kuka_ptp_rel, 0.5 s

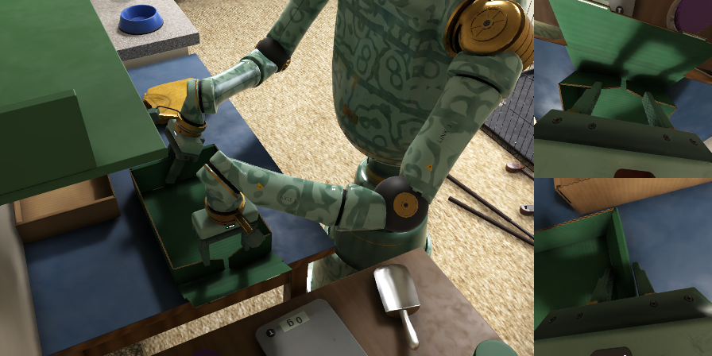R joints 28 13 -34 90 36 -93 -118, 539 -146 27, 49 1 -87, 0 -100 -1, 35. L joints 49 21 -46 78 88 -118 -12, 517 163 66, 1 -10 -100, 100 2 1, 72. Torso joints 410. Base. Camera 726 806 879, -31 -66 -68, -90 43 -1

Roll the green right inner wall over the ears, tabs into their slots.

R: PTP_REL {A1 0.82, A2 0.42, A3 0.61, A4 -1.62, A5 2.33, A6 -0.92, A7 -1.15}
R: GRIP(15.5)
L: PTP_REL {A1 0.04, A2 -0.06, A3 -0.02, A4 -0.11, A5 -0.03, A6 0.01, A7 -0.03}
L: GRIP(73.3)
